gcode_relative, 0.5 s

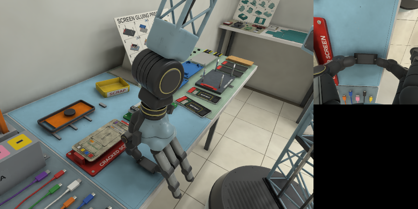R 690 160 818, 0 0 -100, -78 63 0, 49, tips 0 -37 160, 30 114 165, 0 35 161, -30 111 168. Camera 740 554 1285, -12 -82 -56, -99 7 10

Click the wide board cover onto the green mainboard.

G91 G1 X0.8 Y-19.3 Z39.3 A0.0 B0.0 C0.0 S33.5
M100 (index) 0.0 -4.5 3.4
